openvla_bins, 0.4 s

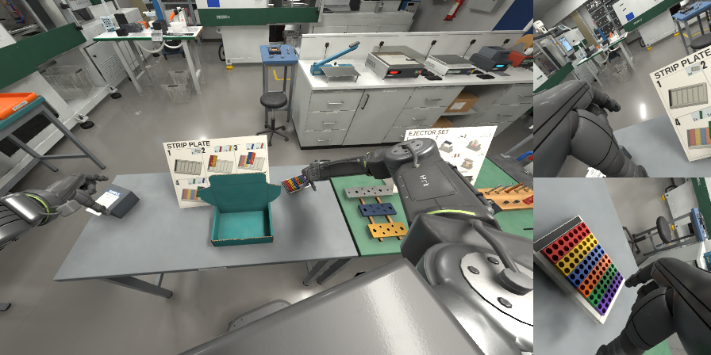R 205 21 854, 32 57 76, -35 -67 65, 61, tips 13 -11 103, 13 89 104, 6 37 62, -8 34 56, -18 33 50. L -405 41 445, 11 33 94, 38 86 -34, 59, tips 13 10 103, 13 -86 105, 5 -36 62, -9 -34 56, -18 -33 50. Base. Head -19 50. Camera 724, 0 -64 -77

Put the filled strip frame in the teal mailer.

102 112 129 121 93 153 193 128 128 128 128 128 128 128 128 128 128 128 128 128 128 128 128 128 128 128 128 128 185 128 128 128 128 128 128 128 128 128 128 128 128 128 128 128 128 128 128 128 128
